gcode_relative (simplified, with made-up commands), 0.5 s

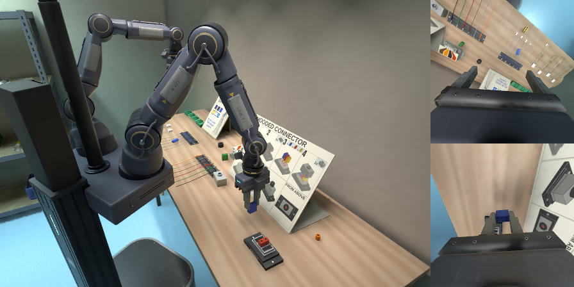R 200 -520 93, -6 -3 -100, 93 -37 -4, 29. L 510 62 370, 0 0 -100, 0 100 0, 110. Base. Camera -399 -830 669, 71 54 -46, 59 -81 -4

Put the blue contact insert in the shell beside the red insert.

T1 G91 G1 X-54.4 Y-50.9 Z3.0 A-1.4 B1.9 C-4.9 S0.5
